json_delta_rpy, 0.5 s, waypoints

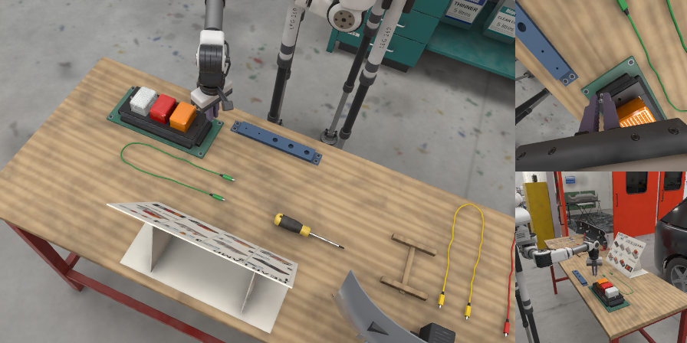R 577 -318 104, -1 0 -100, 84 -55 -1, 8. Base. Camera 1334 -111 1106, -52 -4 -86, -20 98 8

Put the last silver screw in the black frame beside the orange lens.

{"arm": {"position": {"x": 10.5, "y": -41.7, "z": -0.4}, "rotation": {"roll": 0.0, "pitch": -0.2, "yaw": 19.3}, "grip": 0.06}}
